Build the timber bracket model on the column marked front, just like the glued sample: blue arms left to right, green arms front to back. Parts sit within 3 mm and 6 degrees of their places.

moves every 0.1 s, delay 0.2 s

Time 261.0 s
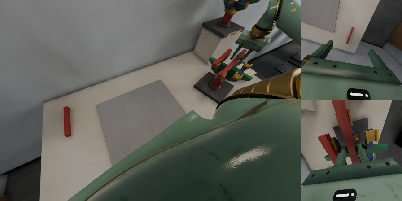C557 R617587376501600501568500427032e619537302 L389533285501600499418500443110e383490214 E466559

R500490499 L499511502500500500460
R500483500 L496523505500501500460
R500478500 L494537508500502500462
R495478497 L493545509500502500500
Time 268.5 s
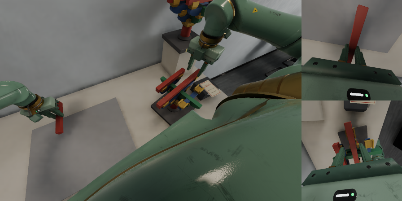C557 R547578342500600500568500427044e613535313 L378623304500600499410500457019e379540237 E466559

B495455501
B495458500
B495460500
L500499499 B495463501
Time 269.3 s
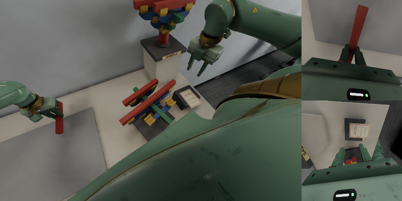C557 R547578342500600500568500427044e613535313 L377622304500600500410499457019e379540237 E466559

B498483500
B499488500
B499493500
hold
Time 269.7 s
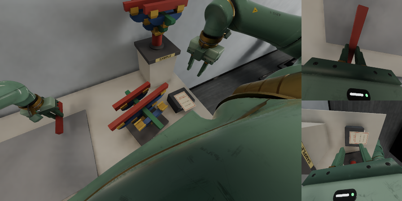C557 R547578342500600500568500427044e613535313 L377622304500600500410500457019e379540237 E466559

hold
hold
hold
hold
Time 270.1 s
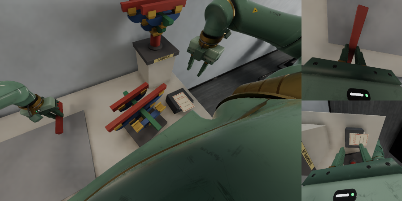C557 R547578342500600500568500427044e613535314 L378622304500600500410500457019e379540237 E466559

hold
hold
L507494499500502500500
L516486498500504500500
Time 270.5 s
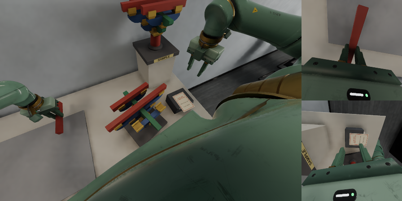C557 R547578342500600500568500427044e613535313 L378622304500600500410500457019e379540237 E466559

L526477498500508500500
L535470497500512500500
L540466497500515500500
L541465496499515499500
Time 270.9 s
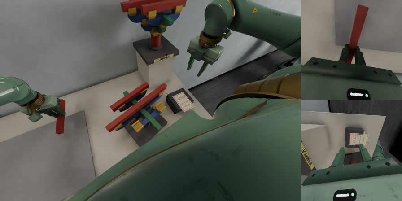C557 R547578342500600500568500427044e613535313 L386615304499600500406500465019e378536236 E466559

L542464496499515499500
L542465496499515500500
L542465496499515500500
L542465497499515499500
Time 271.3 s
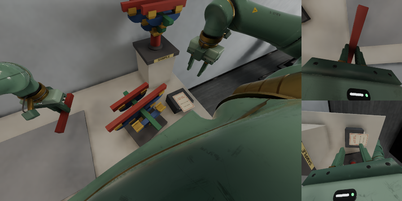C557 R547578342500600500568500427044e613535313 L404600302499600501401500487019e378527236 E466559

L543466497500514499500
L545469496500514500500
L547472496499515500500
L549476496499515500500
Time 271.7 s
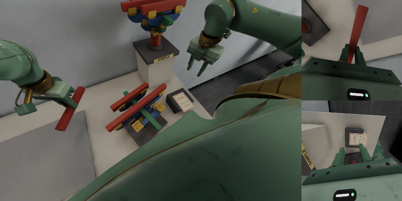C557 R547578342500600500568500427044e613535313 L422585300500600501400499509019e382518240 E466559

L550480496500515499500
L551484496500515499500
L553489496500515499500
L554493495500515500500
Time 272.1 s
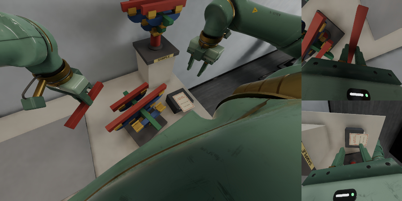C557 R547578342500600500568500427044e613535313 L444575299500600500405500531019e390510249 E466559

L554496495500514500500
L553499495500514499500
L553502496500515499500
L552506496500515499500
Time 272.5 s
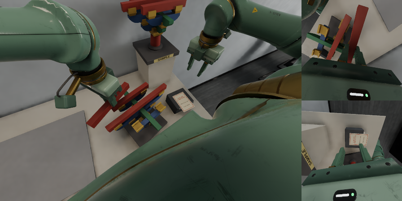C557 R547578342500600500568500427044e613535313 L467573297499600500414499552019e403506260 E466559

L548511496500513499500
L541516496500512500500
L525517498501509500500
L511514499501505499500
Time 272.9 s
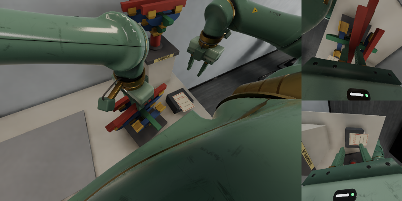C557 R547578342500600500568500427044e613535313 L489576295500600499427500569019e420507270 E466559

L502508500
hold
L500500500
hold
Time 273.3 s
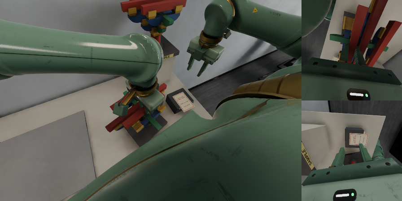C557 R547578342500600500568500427044e613535313 L494581294500600500432500574019e426512274 E466559

hold
hold
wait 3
L505502495499500500500
L510504490
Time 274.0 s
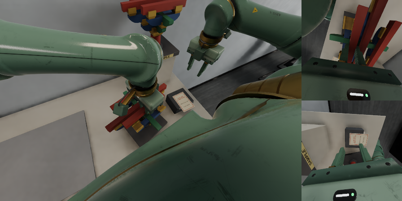C557 R547578342500600500568500427044e613535313 L494582294500600500432500574019e425512274 E466559

L510505491499501499500
L507506494
L504506496
L501505498
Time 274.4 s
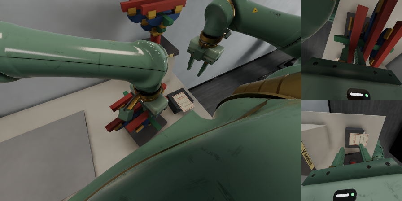C557 R547578342500600500568500427044e613535313 L497584291501600499433502574019e428513275 E466559

L500505499
L500505500
L500505500500499500500
L499504500
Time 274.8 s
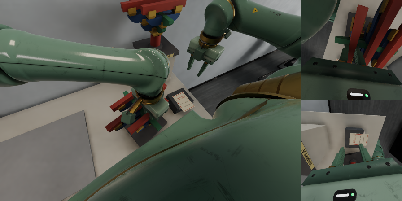C557 R547578342500600500568500427044e613535313 L498586291501600499433502574019e428514275 E466559

L500503500
hold
L499502500
hold
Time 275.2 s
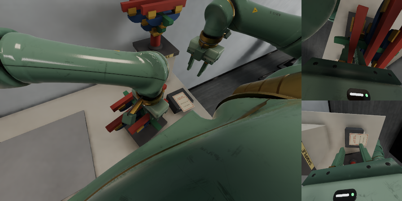C557 R547578342500600500568500427044e613535314 L498587291501600499432502573019e428515276 E466559

hold
L499502500500500500514
L499502500500500500513
hold
hold
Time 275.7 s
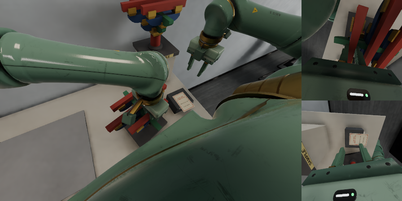C557 R547578342500600500568500427044e613535314 L498587291501600499432502574024e428515276 E466559

hold
L500494499
L500487500
L501480500e500490498
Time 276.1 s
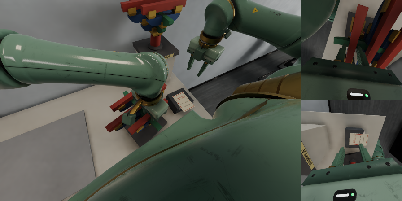C557 R547578342500600500568500427044e613535313 L498588291501600499432502574032e428516276 E466559

L501476500e501488497
L505470504e504482496
L509465508500500500538e511481497
L514464511
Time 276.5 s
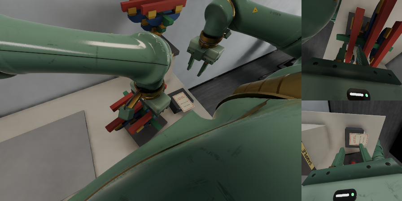C557 R547578342500600500568500427044e613535313 L498578291501600499432502573032e428511274 E466559

L515465513
L512474510
L508484506
L503493503
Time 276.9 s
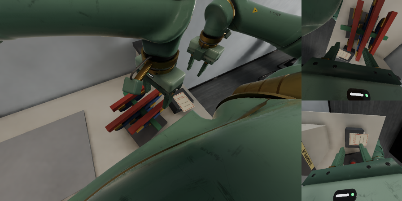C557 R547578342500600500568500427044e613535313 L504563296501600499432502574070e434503273 E466559

hold
hold
hold
hold
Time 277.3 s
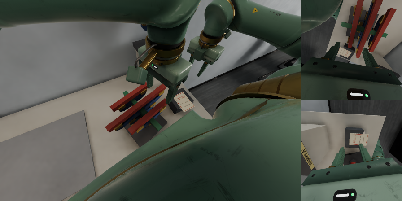C557 R547578342500600500568500427044e613535313 L505560298501600499432502574070e437501273 E466559

hold
hold
hold
hold
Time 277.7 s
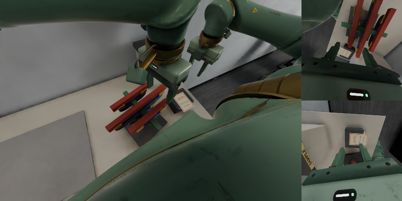C557 R547578342500600500568500427044e613535313 L505560298501600499432502574070e437501273 E466559

hold
hold
hold
hold
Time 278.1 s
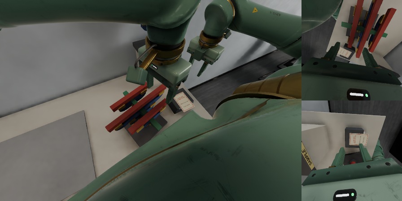C557 R547578342500600500568500427044e613535313 L505560298501600499432502574070e437501273 E466559

done
